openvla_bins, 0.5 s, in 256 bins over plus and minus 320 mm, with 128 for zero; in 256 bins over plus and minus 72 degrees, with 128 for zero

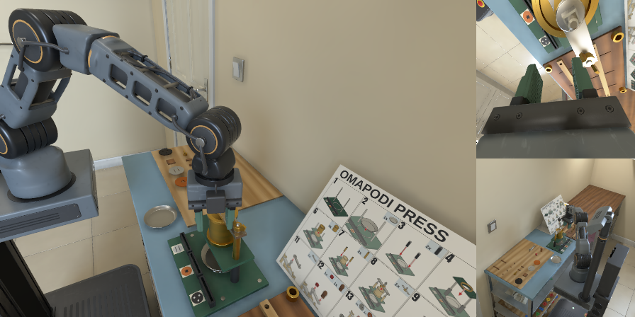R -47 121 492, -5 87 49, 99 -3 15, 46. Base. Camera 557, 5 -87 -49

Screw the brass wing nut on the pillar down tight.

146 128 131 128 128 128 87 128 128 128
